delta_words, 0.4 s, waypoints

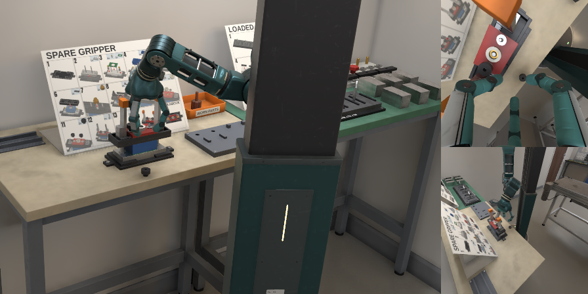R -154 695 1584, 0 100 1, 62 0 -78, 48, tips 0 -33 153, 28 16 152, -28 16 152. Base. Camera 821, 3 42 91, 100 -8 0

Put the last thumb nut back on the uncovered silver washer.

R right 13 down 51 near 39 ccw 7 open 2t500500500i501501500m499501500 B500500500
